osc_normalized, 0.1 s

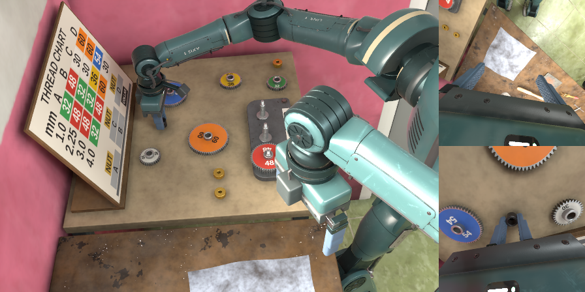R 461 -584 20, 0 0 -100, 53 85 0, 23. L 417 12 349, 0 0 -100, 0 100 0, 110. Base. Camera 665 317 979, -24 -59 -77, -89 45 -7

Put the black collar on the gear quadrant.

[-0.079, 0.040, 0.052, 0.001, 0.002, 0.016, 0.75, 0.000, 0.000, 0.000, 0.000, 0.000, 0.000, -1.00, 0.000, 0.000, 0.000]
